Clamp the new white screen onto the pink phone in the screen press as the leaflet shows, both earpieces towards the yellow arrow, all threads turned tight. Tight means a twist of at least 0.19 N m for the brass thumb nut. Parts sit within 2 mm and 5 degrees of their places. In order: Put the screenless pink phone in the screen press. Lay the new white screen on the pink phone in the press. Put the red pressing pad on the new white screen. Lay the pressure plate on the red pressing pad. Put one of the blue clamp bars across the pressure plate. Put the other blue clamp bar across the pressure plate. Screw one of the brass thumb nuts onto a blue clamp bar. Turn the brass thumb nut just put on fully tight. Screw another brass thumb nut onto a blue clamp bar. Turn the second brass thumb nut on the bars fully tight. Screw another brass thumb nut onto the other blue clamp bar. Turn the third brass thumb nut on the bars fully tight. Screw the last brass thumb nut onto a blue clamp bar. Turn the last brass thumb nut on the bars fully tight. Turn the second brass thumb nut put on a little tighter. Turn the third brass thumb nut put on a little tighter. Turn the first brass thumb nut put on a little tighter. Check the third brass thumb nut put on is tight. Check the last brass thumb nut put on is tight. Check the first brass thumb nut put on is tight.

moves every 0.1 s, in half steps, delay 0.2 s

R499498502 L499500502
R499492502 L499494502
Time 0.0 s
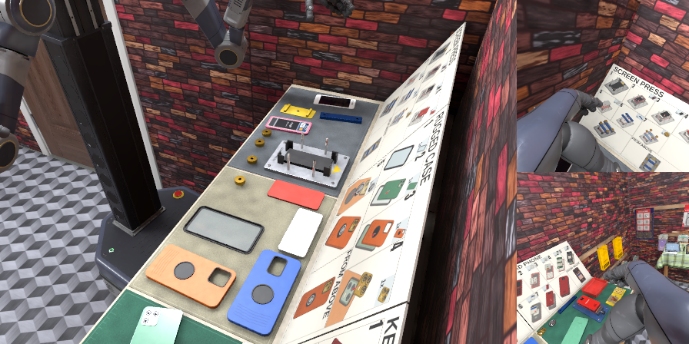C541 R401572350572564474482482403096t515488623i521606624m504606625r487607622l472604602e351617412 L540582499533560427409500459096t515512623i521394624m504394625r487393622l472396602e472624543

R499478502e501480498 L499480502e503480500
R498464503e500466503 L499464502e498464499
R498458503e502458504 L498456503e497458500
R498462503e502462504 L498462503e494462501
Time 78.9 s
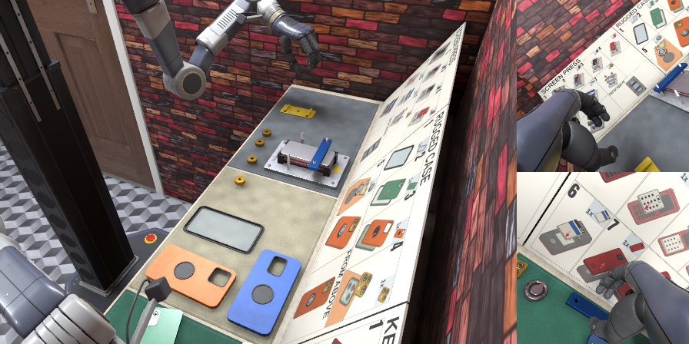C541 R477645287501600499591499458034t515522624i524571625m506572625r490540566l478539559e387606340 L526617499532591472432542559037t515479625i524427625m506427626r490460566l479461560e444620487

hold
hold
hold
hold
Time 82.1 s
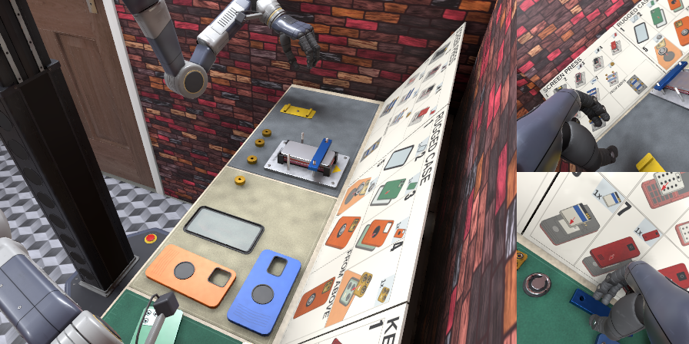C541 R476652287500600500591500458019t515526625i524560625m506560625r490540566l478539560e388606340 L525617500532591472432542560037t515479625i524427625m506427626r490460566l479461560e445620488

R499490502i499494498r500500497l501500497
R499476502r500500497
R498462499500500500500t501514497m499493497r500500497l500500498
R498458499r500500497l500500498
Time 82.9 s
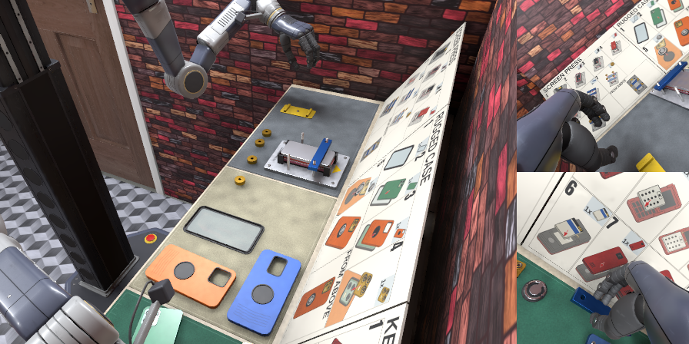C541 R476644287500600500591500458017t515528625i524560625m506560626r491540559l479540554e388605339 L525617500532591472432542560037t515479625i524427625m506427626r490460566l479461560e445620488

R500468507r499501498l500501498
R503438517
R509428543
R517438570r500502499l500501499e504498501
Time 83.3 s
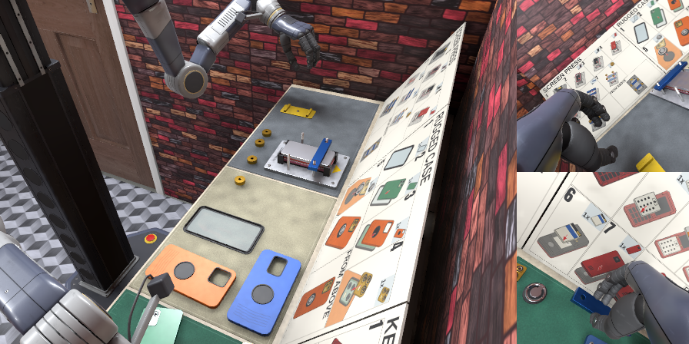C541 R477638288501600500591499458017t515528625i524560625m506560626r490541557l478541552e388604338 L525617500532591472431542560037t515479625i524427625m506427626r490460566l479461560e445620488

R523458589e507504507
R526476596499500502500
R527490602
R527496602
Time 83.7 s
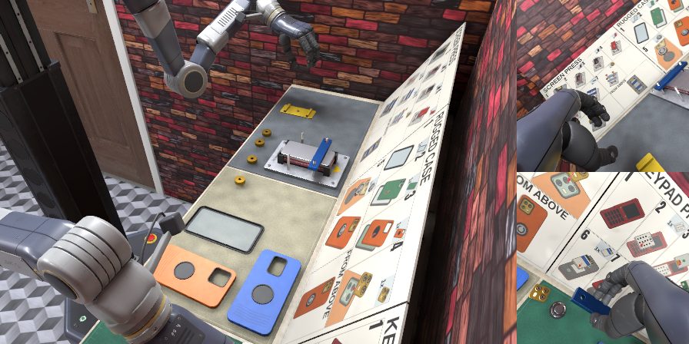C541 R482628306500600499590500457017t515528625i524560625m506560626r490543556l478542551e389606341 L525618500532591472431542560037t515479625i524427625m506427626r490460566l479461560e445620488

R527500602
R525500603
R525498603e523506516
R527498602e528500512
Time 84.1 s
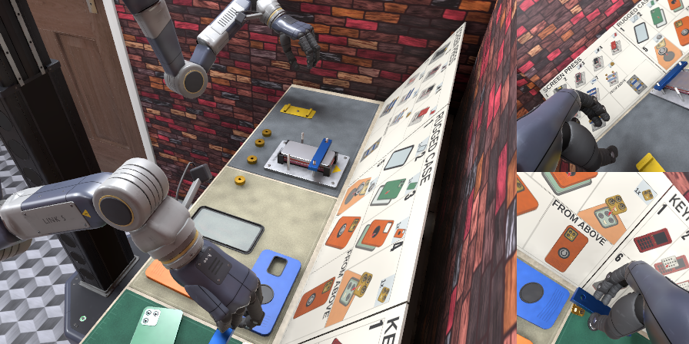C541 R488628329500600499590500457017t515528625i524560625m506560626r490543556l478542551e393609347 L525618500532591472431542560037t515479625i524427625m506427626r490460566l479461560e445620488

R528498600499500502500
R527500602
R527498602
R525498600
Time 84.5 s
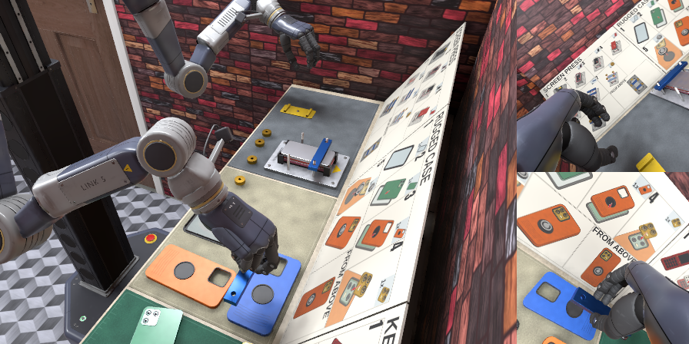C541 R494628351499600498590500457017t515528625i524560625m506560626r490543556l478542551e400610350 L525617500532591472431542560037t515479625i524427625m506427626r490460566l479461560e445620488

R525498600e549488517
R525500600e552484519
R525498600498500499500e555484526
R525498600e558482533
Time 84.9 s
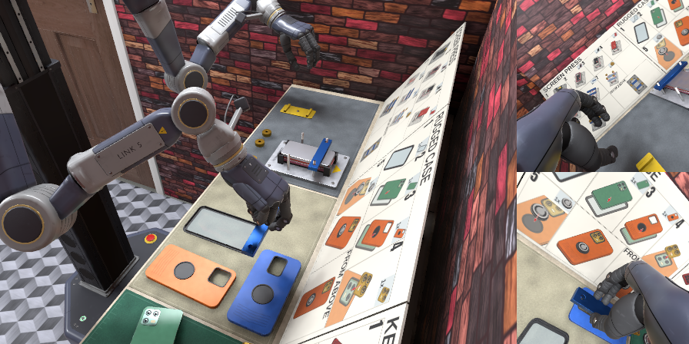C541 R500628373499600498590500457017t515528625i524560625m506560626r490543556l478542551e410607355 L525618500532591472431542559037t515479625i524427625m506427626r490460566l479461560e445620488

R527498602500500500500
R526498599
R525498600500500500500
R525498600
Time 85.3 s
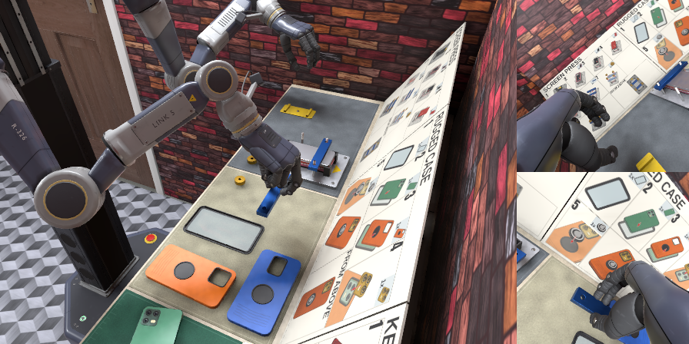C541 R506628396499600498590500457017t515528625i524560625m506560626r490543556l478542551e423603364 L525618500532591472431542559037t515479625i524427625m506427626r490460566l479461560e445620488

R525498600t501513496m499492496
R526498599500500500500e551462563
R525498600e548458568
R525500600e539460576
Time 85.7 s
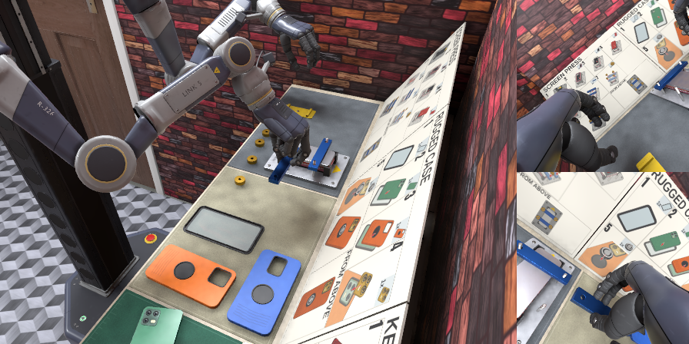C541 R512628418498600497590500457017t515528625i524560625m506560625r490543556l478542551e434597377 L525618500532591472431542559037t515479625i524427625m506427626r490460566l479461560e445620488

R524506598e530460582
R522514591
R516524565
R508530535
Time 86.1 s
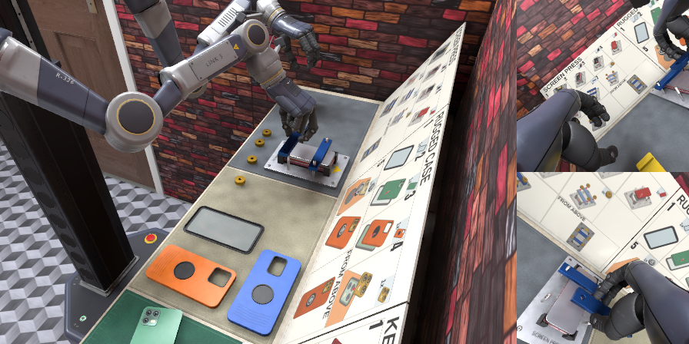C541 R518629437498600497590501457017t515528625i524560625m506560625r490543556l478542551e440590390 L525618500532591472431542559037t515479625i524427625m506427626r490460566l479461560e445620488

R502522511
hold
hold
hold
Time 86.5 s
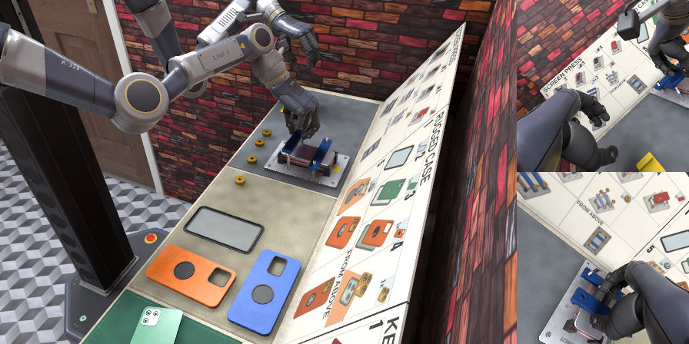C541 R519635445498600497590500457017t515528625i524560625m506560625r490543556l478542551e441586400 L525618500532591472431542560037t515479625i524427625m506427626r490460566l479461560e445620488

R497498500498500499500
hold
R497502498501498498500
R495510497504496498500
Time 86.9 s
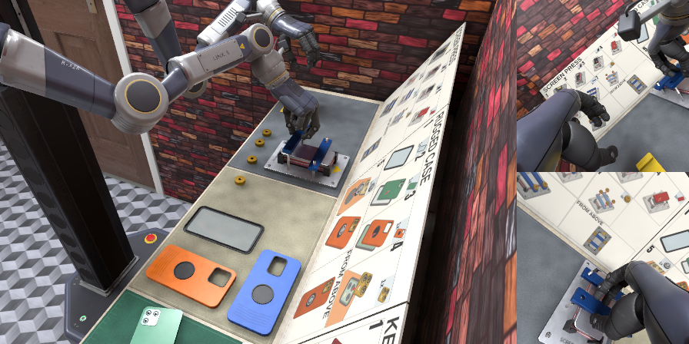C541 R520635445499600496590500457017t515528625i524560625m506560625r490543556l478542551e441586400 L525618500532591472431542559037t515479625i524427625m506427626r490460566l479461560e445620488

R495516497
R497516498
R498518499
R497520500
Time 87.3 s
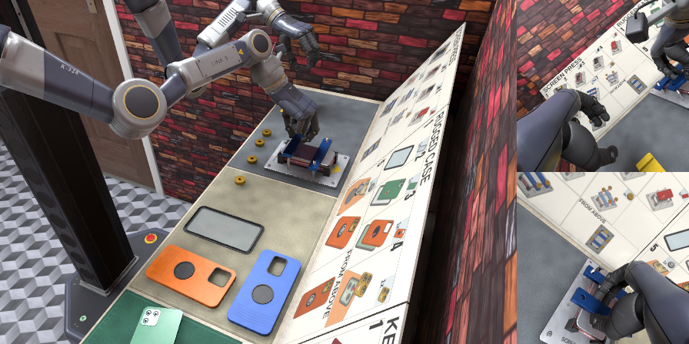C541 R519638444499600498591500459017t515528625i524560625m506560625r490543556l478542551e440589399 L525618500532591472431542560037t515479625i524427625m506427626r490460566l479461560e445620488

R497516498
hold
R497500498
hold
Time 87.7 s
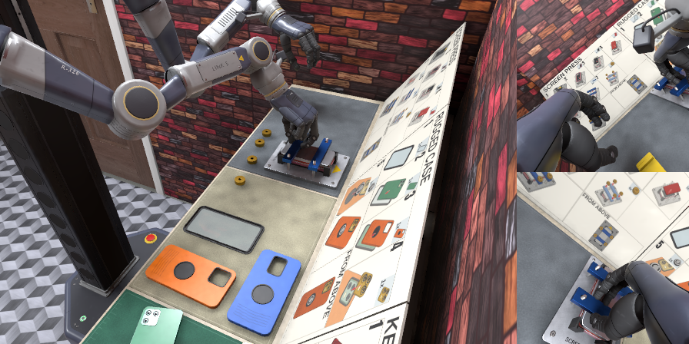C541 R519642444499600498591500459017t515528625i524560625m506560625r490543556l478542551e440589399 L525618500532591472431542559037t515479625i524427625m506427626r490460566l479461560e445620488

Rt500513497m500493497
hold
hold
R497496498
hold
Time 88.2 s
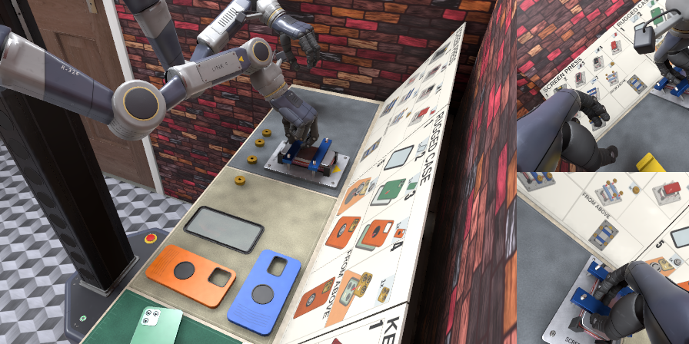C541 R519642444499600498591500459018t514527625i524560625m506560625r490543556l478542551e439589399 L525618500532591472431542559037t515479625i524427625m506427626r490460566l479461560e445620488

hold
hold
R496498499t500507498i499497499m500496498
Rt500499500i500499500m500499500
Rt500498500i500502500m500502500
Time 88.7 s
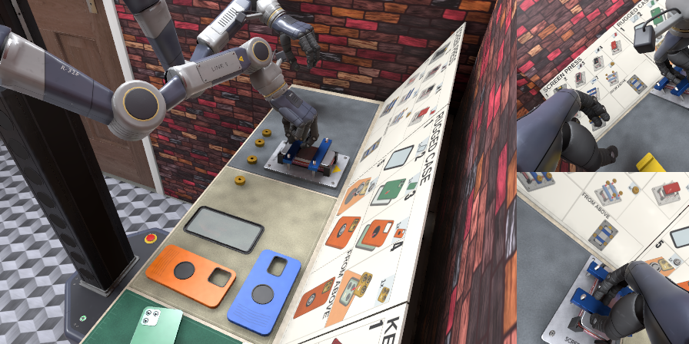C541 R519641444499600498591500459018t514527625i524560625m506560625r490543556l478542551e439590399 L525618500532591472431542559037t515479625i524427625m506427626r490460566l479461560e445620488

Rt500497500i500503500m500503500
Rt500497500i500504500m500504500
Rt500494500i500509500m500510500r500499502l500499501
Rt500496500i500510500m500510500r500497503l501497503
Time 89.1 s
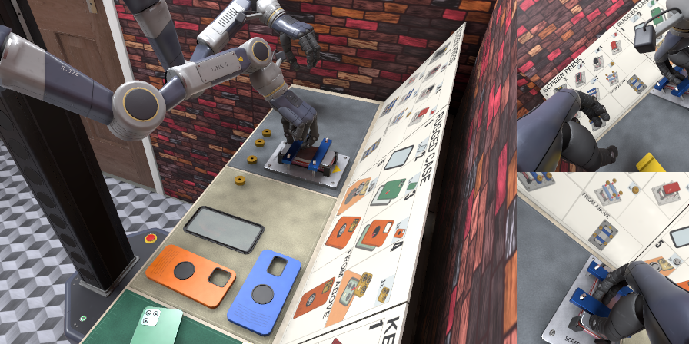C541 R519641444499600498591500459024t514524625i524563625m506563625r490543556l478542551e439590399 L525618500532591472431542559037t515479625i524427625m506427626r490460566l479461560e445620488

R498498499r500498506l500499504
Rr500499504l500499503
Rt501500500r500500503l501499506
Rr500501504
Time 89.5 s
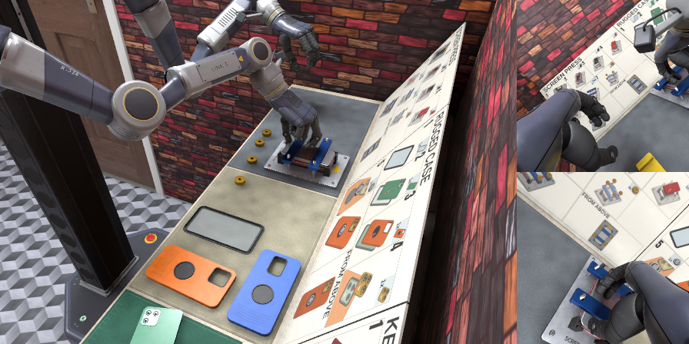C541 R519641444499600498591500459037t514520625i524572625m506572625r490540561l478540555e439589399 L525618500532591472431542559037t515479625i524427625m506427626r490460566l479461560e445620488

hold
R497488498r500500502
R497472498r500500502
R498462499r500499501
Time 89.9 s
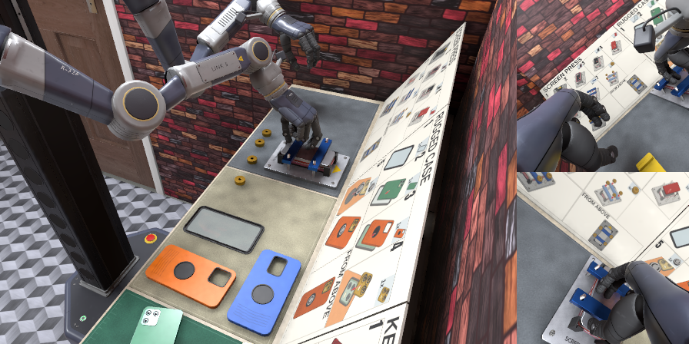C541 R519641444499600498591500459038t515520625i524573625m506573625r490541565l479539559e439589399 L525618500532591472431542559037t515479625i524427625m506427626r490460566l479461560e445620488

R497462500
R497472500
hold
R497496498
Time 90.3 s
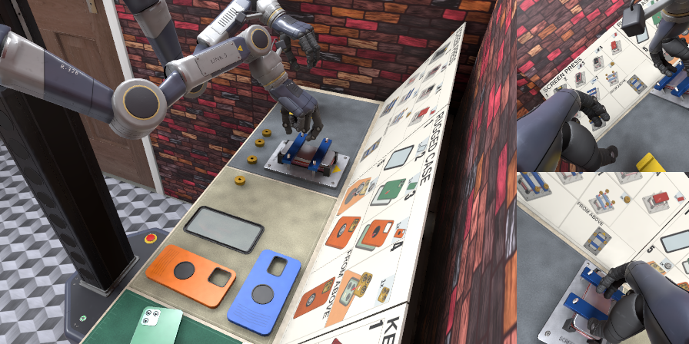C541 R519634444500600498591500459038t515520625i524573625m506573625r490540566l479539559e440588398 L525618500532591472431542559037t515479625i524427625m506427626r490460566l479461560e445620488

Rr500500501
hold
R490490490500498500500 Lt500502500i500499500m500498500
R478472472500494497500
R465464449497490493500e485530431
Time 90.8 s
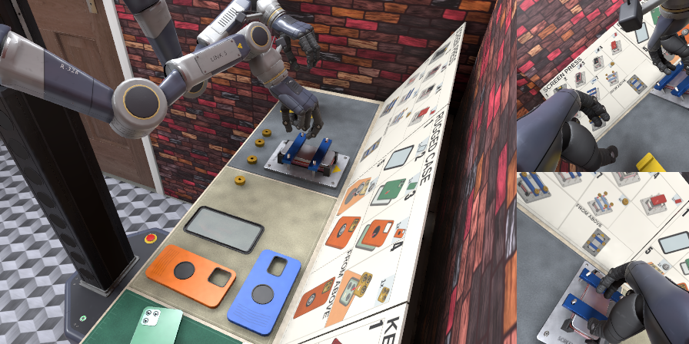C541 R519633444499600498591500459038t515520625i524573625m506573625r490540566l479539559e440588397 L525618500532591472431542559037t515479625i524427625m506427626r490460566l479461560e445620488

R448472427497488490500e470544411 Li500499500
R438482415496484488500e447556402 L489500485502496501500
R434488410496478485500e427560402 L476504464503488502500
R431490410495474482500 L462508442504478505500
